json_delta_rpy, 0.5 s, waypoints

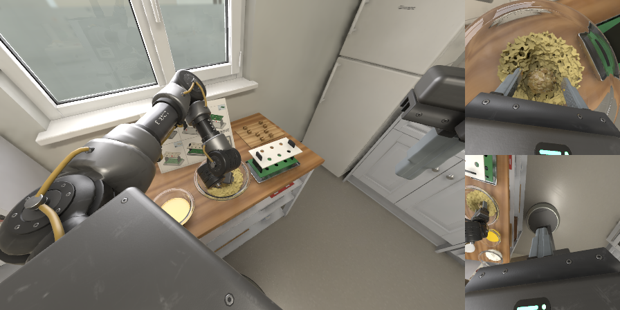R 377 -84 470, 0 0 -100, 0 -100 0, 0. L 440 321 59, 51 21 -83, 40 -92 2, 78. Base. Head 34 46. Camera 117 45 643, 58 39 -72, 56 -83 0

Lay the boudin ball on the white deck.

{"right": {"position": {"x": 0.5, "y": -0.5, "z": 0.0}}, "left": {"position": {"x": -2.2, "y": -3.9, "z": -22.0}, "rotation": {"roll": -0.4, "pitch": 3.7, "yaw": 12.4}, "grip": 0.59}, "base": {"forward": 0.0, "left": 0.0, "turn_left": -0.1}, "head": {"pan": -0.1, "tilt": -0.1}}
